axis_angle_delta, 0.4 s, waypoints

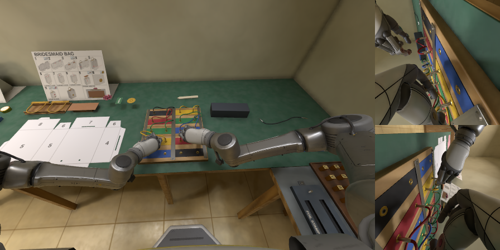R 565 -37 85, 82 3 -57, 3 99 10, 20, tips 16 25 122, 17 76 124, 6 47 80, -11 44 71. L 554 169 48, 83 29 -48, -33 94 0, 16, tips 16 -28 123, 17 -74 124, 7 -48 76, -11 -45 68. Base. Head -2 49. Camera 133 -3 629, 66 -3 -75, -4 -100 0

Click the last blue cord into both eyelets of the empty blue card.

right position: 2.4 -10.1 0.5; rotation: 0.41 0.44 -0.80 26.2; gripper: 2.0; thumb: 0.0 0.0 0.0; index: 0.0 -0.1 0.0; middle: 0.0 0.0 0.0; ring: 0.0 0.0 0.0
left position: -3.2 -2.2 6.8; rotation: 0.10 -0.44 -0.89 11.3; gripper: 2.3; thumb: -0.1 0.5 0.0; index: -0.1 -0.4 0.0; middle: 0.0 0.0 0.4; ring: 0.0 0.1 0.3
base: 0.0 0.0 0.0
